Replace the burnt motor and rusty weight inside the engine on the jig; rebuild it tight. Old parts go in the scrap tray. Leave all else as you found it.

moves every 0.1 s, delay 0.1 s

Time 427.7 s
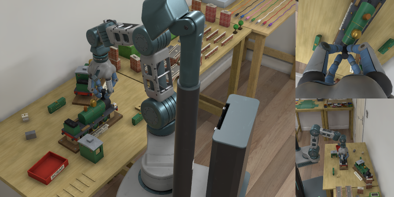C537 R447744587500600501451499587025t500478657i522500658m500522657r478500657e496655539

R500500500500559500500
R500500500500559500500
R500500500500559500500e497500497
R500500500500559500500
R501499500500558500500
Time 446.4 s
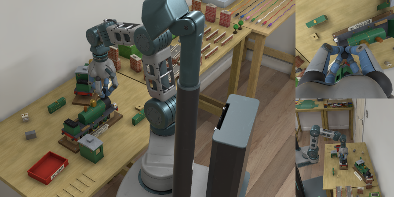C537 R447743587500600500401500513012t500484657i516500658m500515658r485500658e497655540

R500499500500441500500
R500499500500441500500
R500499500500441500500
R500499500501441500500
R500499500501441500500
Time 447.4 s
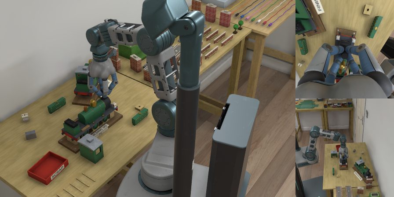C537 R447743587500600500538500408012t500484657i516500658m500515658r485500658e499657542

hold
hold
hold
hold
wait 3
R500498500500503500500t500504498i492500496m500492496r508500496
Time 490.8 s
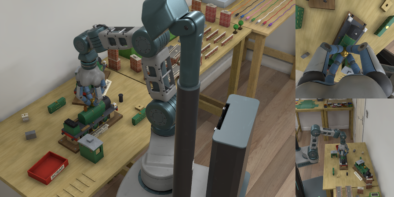C537 R438743575500600500561500421020t500480657i520500657m500520658r480500657e495656538

R500499500500518500500t500498500i502500500m500502500r498500500
R500499500500529500500t500496500i504500500m500504500r496500500
R500499500500542500500t500496499i504500499m500504499r496500499
R500500499500552500500e501500500
R500500500500557500500i502500500r499500500
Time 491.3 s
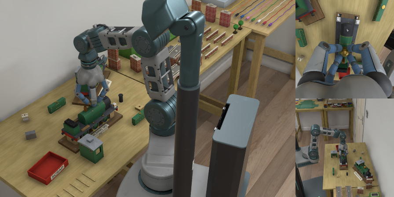C537 R438743575500600500515500401029t500476657i524500657m500524658r476500657e495655538

R500500500500558500500t500499500
R499500500500558500500
R499500500500558500500
R500500500500558500500
R500500500500558500500
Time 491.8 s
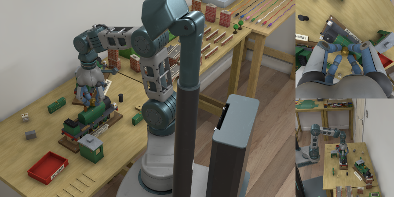C537 R437743575500600500422500437032t500475657i526500657m500526657r475500658e495655537

R500500500500558500500
R500500500500558500500e499500500
R500500500500558500500
R501500500499558500500
R499499500500558501500
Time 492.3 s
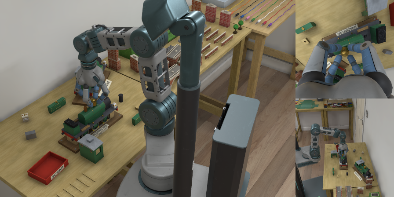C537 R438743575500600500406500535032t500475657i526500657m500526657r475500658e494654536

R500500500500558500500
R500500500500558500500
R500500500500558500500
R500500500500558500500
R500500500500558500500e499500497
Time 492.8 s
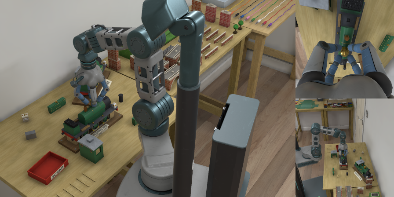C537 R437743575500600500483500599032t500475657i526500657m500526657r475500658e492654534

R500500500500558500500
R501500500500558501500
R500500499500558501500
R500500500500558500500
R500500500500558500500
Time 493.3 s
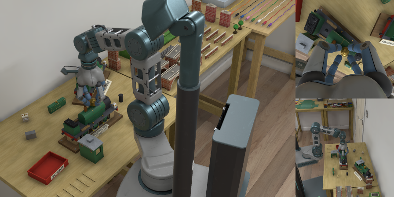C537 R438743575500600500577500564032t500475657i526500657m500526657r475500658e490654531

R500500500500558500500e495499495
R500499500500558500500
R500500500500554500500
R499500500500535500500
hold
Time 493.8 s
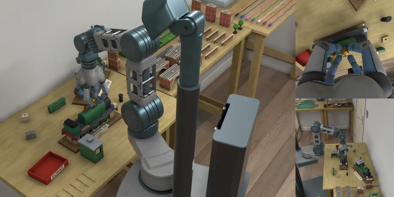C537 R437743575500600500596500471032t500475657i526500657m500526657r475500658e487654528

R501500500
hold
hold
R500499500500500500500
Rt500504500i495500500m500495500r505500500
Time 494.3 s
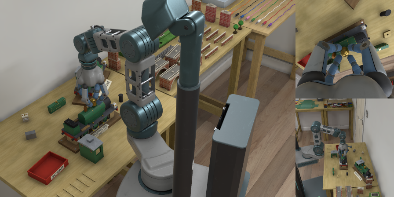C537 R438743575500600500594500467032t500475657i526500657m500526657r475500658e486654527

R500500500500499500500
R500500500500498500500t500504500i495500500m500495500r505500500
R500500500500496500500t500504500i495500500m500495500r505500500
R500500500500492500500t500505500i500500499m500500499r501500500
R500500500500484500500t500502499i495500498m500495498r505500498
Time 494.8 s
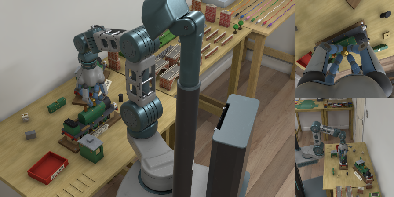C537 R438743575500600500596500471023t500479658i521500658m500521658r479500658e486654527

R500501500500474500500t500505497i489500495m500489495r511500495
R500500500500460500500t500508495i483500492m500483492r516500491
R500500500500449500500t500509495e507501509
R500500500500443500500t500508496
R500500500500442500500
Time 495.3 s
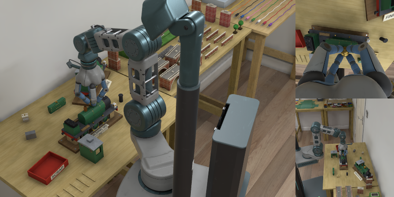C537 R438743575500600500594500535020t500481656i520500657m500520657r481500657e488654529

R500500500500442500500r515500493
R500500500500442500500m500485493
R500500500500442500500
R500500500500442500500
R500500500500442500500
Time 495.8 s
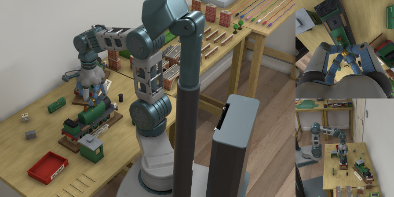C537 R438743575500600500517500598020t500480656i520500657m500520657r481500657e491654532

R499500500500442500500e505501508
R499500500500441500500
R500499500500441500500
R500500500500442500500
R500500500500442500500
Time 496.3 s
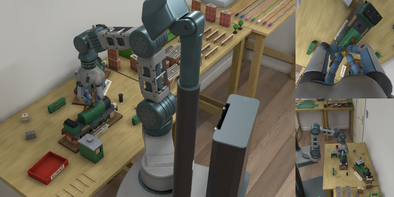C537 R438743575500600500423500564020t500480656i520500657m500520657r480500657e493654535

R500499500500442500500
R500500500500442499500
R500500500500442500500
R500499500500442500500
R500499500501442500500
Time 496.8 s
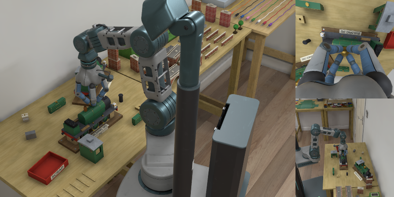C537 R438743575500600500406500466020t500480656i520500657m500520657r481500657e494655536

R500500499501441500500
R500500500500441500500
R500500500500442500500
R500500500500442500500
R500499500500442500500
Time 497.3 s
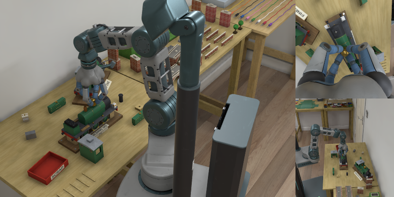C537 R437743575500600500482500402020t500480656i520500657m500520657r481500657e495655537

R500498500500442500500
R500497500501446500500
R500498500501465500500
R500499500500486500500
hold
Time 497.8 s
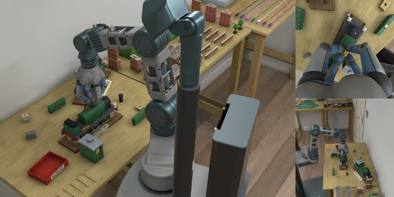C537 R438742575500600500560500420020t500480656i520500657m500520657r481500657e496655538

R500499500
hold
R500496500
R500492500500501500500
R497489500500510500500
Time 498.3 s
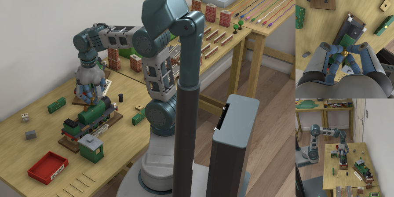C537 R438741575500600500561500421020t500480656i520500657m500520657r481500657e496655538

R491490501500524500500e495502503
R482497503500535500500e487504507
R476506505500541500500
R469515505500544500500
R465522506500545500500
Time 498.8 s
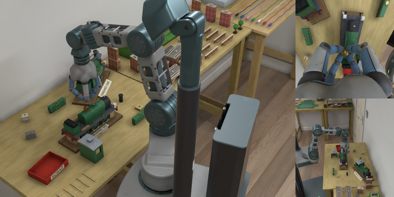C537 R430740576500600500513500401020t500480656i520500657m500520657r481500657e491656540

R462526506500545500500
R461530507500545500500
R461533507501545500500
R463534506501545501500
R466533505501539501500
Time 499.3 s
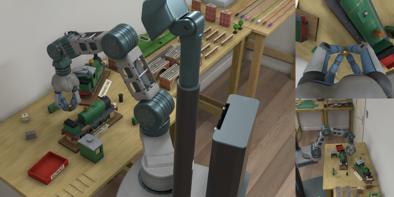C537 R410755580501600500437500422020t500480656i520500657m500520657r481500657e470662546

R471532505500530501500
R479529504500518501500
R488524503
R496517501501502500500
R499511500
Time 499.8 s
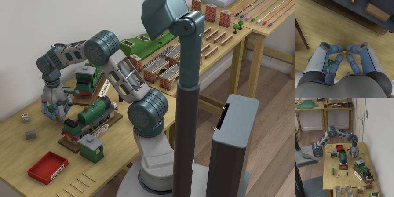C537 R399770582500600500413500451020t500480656i520500657m500520657r481500657e454670550

R500506500
R500502500500499501500
R501499500
hold
hold
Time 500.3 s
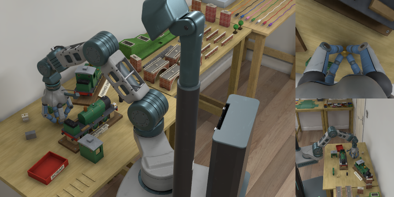C537 R399772582500600500413500451020t500480656i520500657m500520657r481500657e453672551

R500501500t500505498i488501495m500488495r512501495
Rt500502499i496500498m500496498r504500498
Rt500499500i501500500m500501500r499500500
R500499500t500497500i503500500m500503500r497500500
R500492500t500495500i505500500m500505500r495500500
R501482500500501500500t500483500i518500499m500517499r482500499
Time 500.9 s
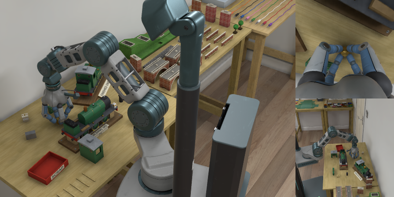C537 R399773582500600500413500451024t500478657i522500658m500522658r478500658e453672551

R504470499500503500500t500473501i527500500m500527500r472500500
R509460498500505500500t500474501i527500500m500527500r472500500e519487494
R519456497500508500500r482500500
R530456497500511500500t500493500
R538461495499512499500
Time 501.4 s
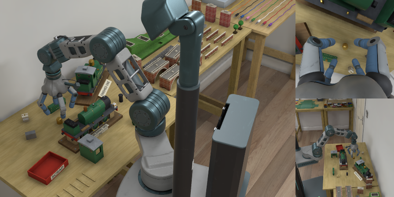C537 R402756581499600501410500457083t500448658i551500658m500551658r449500658e462665548

R542465494499512499500
R546471493499512499500
R549476493500512499500
R548483493500511499500
R543491494499510500500
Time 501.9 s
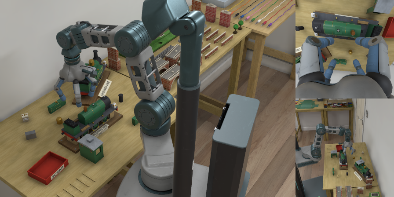C537 R424739578500600501403500478088t500446658i554500658m500554657r446500658e484656540

R531501496499507500500
R518507498
R508507499
hold
hold
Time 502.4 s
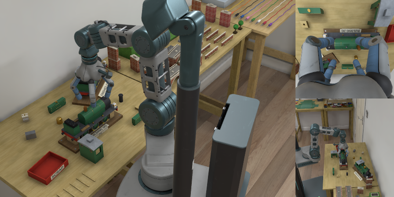C537 R438739576499600500401499488089t500446658i554500658m500554657r446500658e495654535

hold
hold
hold
R499506500t500503500i496500500m500496500r504500500
R499513500t500507499i490500499m500490499r510500499
R500519499t500503499i495500499m500495499r505500499
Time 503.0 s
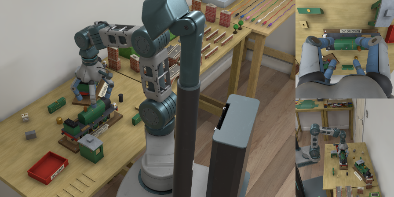C537 R438741576500600500401500488085t500448658i552500658m500552657r448500658e495654536

R500522499t500498500i502500500m500502500r498500500
R500523500500500500500
R500523500
R500519500
R500514500
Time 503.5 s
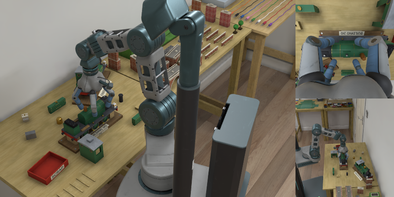C537 R438752576500600500401500488085t500447658i552500657m500552657r448500657e492655538

R500508500
hold
hold
hold
R500500500t500512500i488500500m500488500r512500500
hold
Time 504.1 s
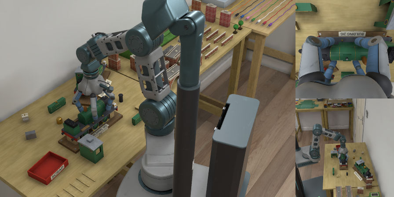C537 R438755576500600500401500488085t500448658i552500657m500552657r448500657e490655539

Rt500512500i488500500m500488500r512500500
Rt500512500i488500500m500488500r512500500
Rt500503499i496500499m500496499r504500499
Rt500507497i489500496m500489496r511500496
Rt500511495i482500493m500482493r518500493
Rt500512496i481500494m500481494r519500494
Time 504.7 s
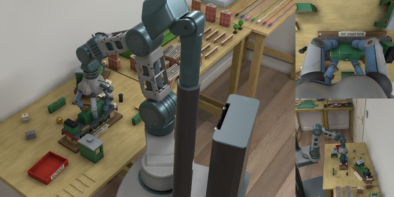C537 R438755576500600500401500488063t500459658i541500658m500541658r458500658e490655539

R500496500r518500494
R500490500
R500480500
R500471500
R501465499
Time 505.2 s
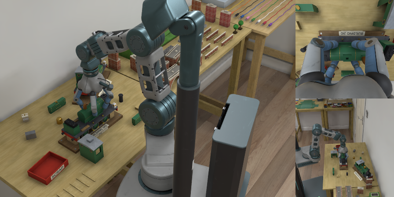C537 R438751576500600500401500488061t500460657i540500657m500540657r460500657e492655538

R503462497
R509473492
R517492484e522499491
R525512477
R530526473
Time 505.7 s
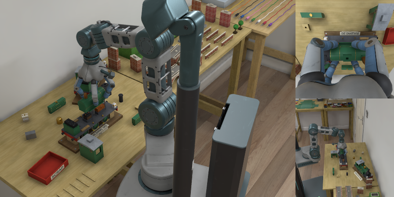C537 R442738572500600500401500488061t500460657i540500657m500540657r460500657e500654533

R531535472
R530540473
R528541476e515500499
R524541478e509500505
R518537483e501500507
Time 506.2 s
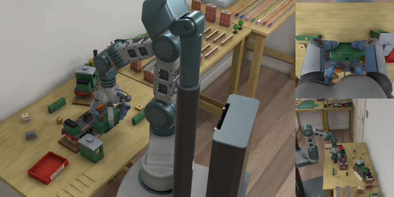C537 R457756559500600501401500488061t500460657i540500657m500540657r460500657e511654528

R511530490e494501507
R505521496
R502513499
R500506499
hold
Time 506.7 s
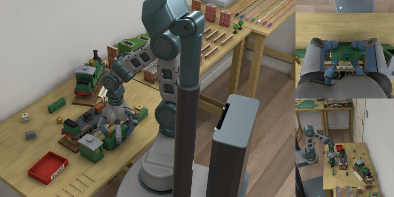C537 R463770554500600500401500488061t500460657i540500657m500540657r460500657e509654532

R500500500
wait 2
Rt500508498i487500496m500486496r514500496
Rt500503499i495500499m500495499r505500499
Rt500499500i501500500m500501500r499500500
Rt500497500i503500500m500503500r497500500
Rt500495500i505500500m500505500r495500500
Rt500485500i515500500m500515500r485500500
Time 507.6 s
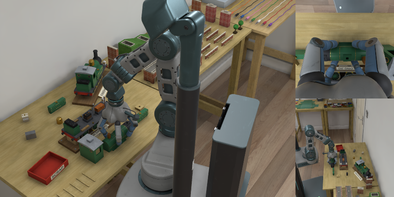C537 R463771554500600500401500488065t500458657i542500657m500542658r457500657e508654532

Rt500484500i516500500m500516500r484500500
Rt500491500i510500500m500510500r490500500
Rt500499500i503500500m500503500r497500500
Ri499500500m500499500r501500500
hold
hold
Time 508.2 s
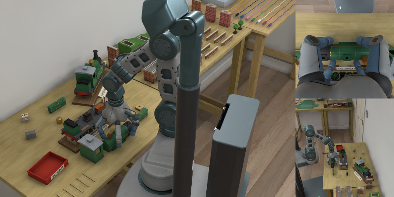C537 R463771554500600500401500488093t500444657i556500658m500556658r444500658e508654532

hold
hold
hold
R500501500
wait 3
R500492500t500512500i488500500m500488500r512500500
R499483501
R497473503t500501500i498500500m500498500r502500500
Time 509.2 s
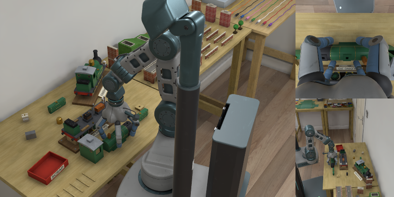C537 R463770554500600500401500488088t500447657i554500658m500554658r446500658e509654531

R495465507t500504499i493500498m500493498r507500498
R488461515t500503500i496500500m500496500r504500500
R482461523i494500499m500494499r506500499
R477464530t500506499i491500498m500491498r509500498e488502510
R475469534t500501500i498500500m500498500r502500500
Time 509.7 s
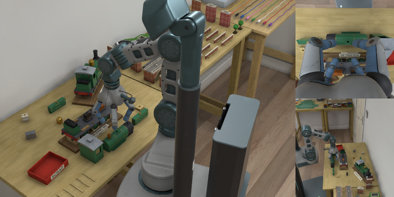C537 R458752559499600500401499488068t500456657i544500657m500543657r457500657e514654529

R474478537i502500501m500502501r498500501
R470488538t500498501
R474504532
R483517524
R491522513
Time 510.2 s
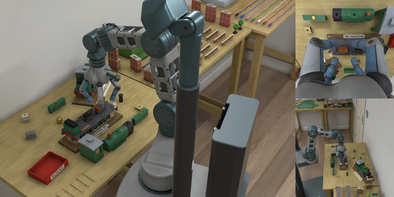C537 R445743577500600499401500488067t500457658i543500657m500543657r457500657e501656538

R496518505
R499510501
hold
R500501500
hold
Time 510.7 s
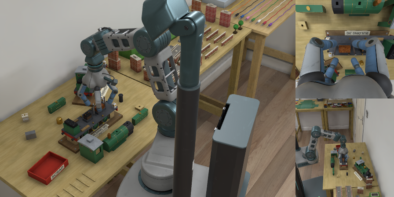C537 R442750581500600500401500488067t500457658i543500657m500543657r457500657e496658542

hold
hold
R500506500t500505500i495500500m500495500r505500500
R500511500
R500513500t500505500i495500500m500495500r505500500
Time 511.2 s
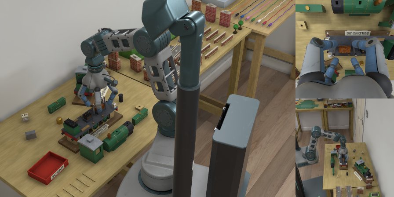C537 R442752581500600500401500488062t500459658i541500657m500541657r459500657e496658542

R500512500t500502499i497500499m500497499r503500499
R500508500t500505498i492500498m500492498r508500498
Rt500502500i498500500m500497500r502500500
Rt500504500i495500499m500494499r506500499
Rt500498501i502500501m500502501r498500501
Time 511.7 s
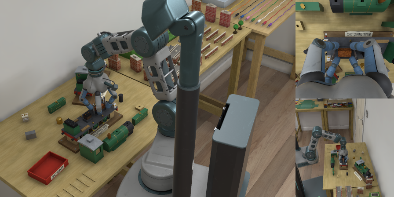C537 R442756581500600500401500488049t500465657i534500656m500533657r466500657e495658543

Rt500498501m500503501
Rt500510501i491500501m500491501r509500501
hold
Rt500513499i489500500m500488500r512500500
Ri489500500m500489500r511500500
Rt500503499i497500499m500497499r503500499
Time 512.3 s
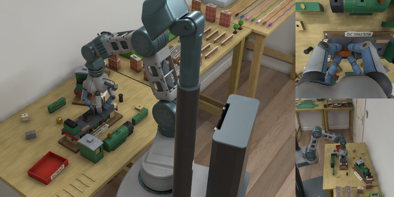C537 R442756581500600500401500488031t500475658i526500658m500525658r474500658e495658543

Rt500505497i493500496m500493496r507500496
Rt500508496i489500493m500489493r511500493
Rt500509496i488500494m500488494r512500494
R500496500i489500495
R500490500t500508497
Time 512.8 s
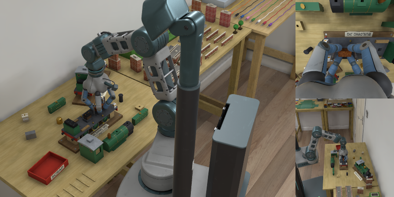C537 R442756581500600500401500488029t500476657i525500657m500524657r476500657e495658543

R500482500
R500475500
R498468498500503500500
R497464495500507500500
R491468486500516500500
